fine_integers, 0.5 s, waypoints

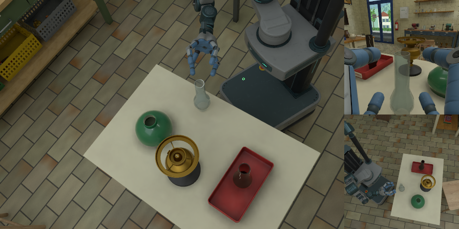R 463 37 1014, 62 79 0, 56 -44 -71, 96, tips 0 -58 157, 58 0 157, 0 58 157, -58 0 157. Camera 783 689 2143, -9 -43 -90, -86 50 -15
46284,3660,101380,-16852,-1024,-11196,9648,0,-5756,15693,5778,0,15737,0,5792,15711,-5828,0,15732

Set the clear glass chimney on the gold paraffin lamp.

46206,3690,100711,-16848,-1022,-11192,9678,0,-5827,15678,5863,0,15714,0,5814,15712,-5846,0,15736
